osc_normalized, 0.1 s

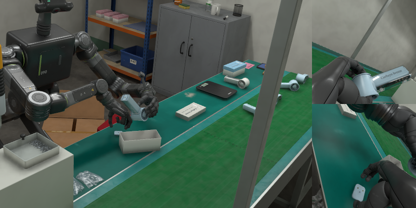R 475 102 43, 0 0 -100, 77 63 0, 53, tips 15 13 124, 24 81 126, 6 81 125, -10 40 66, -22 39 60. L 597 103 176, 11 -98 -18, -96 -5 -28, 49, tips 10 -15 124, 20 -79 125, 6 -80 126, -11 -81 121, -27 -74 109. Camera 1546 -1152 965, -51 74 -43, 79 61 10

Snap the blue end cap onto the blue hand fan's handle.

[0.000, 0.000, 0.000, 0.000, 0.000, 0.000, -0.11, 0.000, 0.000, 0.000, 0.000, 0.000, 0.000, 0.000, 0.000, 0.000, 0.000, 0.000, 0.000, 0.000, 0.000, 0.000, 0.000, 0.000, 0.000, 0.000, 0.000, 0.000, 0.29, 0.000, 0.000, 0.000, 0.000, 0.000, 0.000, 0.000, 0.000, 0.000, 0.000, 0.000, 0.000, 0.000, 0.000, 0.000]
